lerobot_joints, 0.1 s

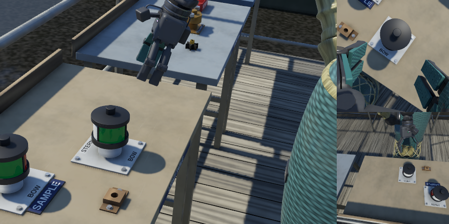R joints 157 33 52 127 121 56 54, 562 -44 243, 34 12 -93, 34 -94 0, 90. Torso joints 493. Camera 272 935 722, 20 -84 -50, -96 -27 8
{"j1.pos": 156.6, "j2.pos": 33.0, "j3.pos": 52.0, "j4.pos": 126.6, "j5.pos": 120.9, "j6.pos": 56.5, "j7.pos": 53.6, "grip.pos": 81, "t1.pos": 492.8}

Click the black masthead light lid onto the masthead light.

{"done": true}
